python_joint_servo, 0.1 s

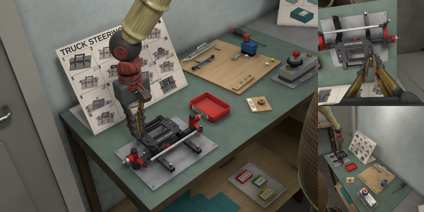R joints -44 38 34 73 0 35 43, 489 447 960, -1 0 -100, -2 100 0, 12. Torso joints 415. Base. Camera -200 773 1621, 68 -40 -61, -55 -83 -7
arm.servo_j([-0.770, 0.658, 0.587, 1.280, 0.009, 0.616, 0.747])
arm.gripper.move(0.012)
torso.move(0.415)
base.move(0.000, 0.000, 0.000)

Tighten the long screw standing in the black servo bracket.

arm.servo_j([-0.776, 0.658, 0.588, 1.279, 0.004, 0.611, 0.242])
arm.gripper.move(0.013)
